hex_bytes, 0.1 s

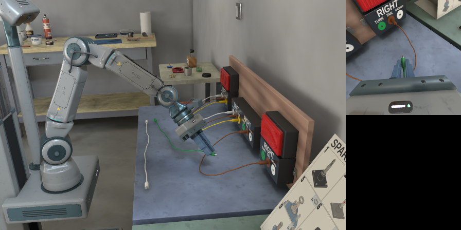R 101 514 961, 58 72 -38, -55 -1 -84, 11. Base. Camera 589, -1 37 93, 100 4 0

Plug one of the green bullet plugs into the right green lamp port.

8887EA8698AB80A766FFF800800800
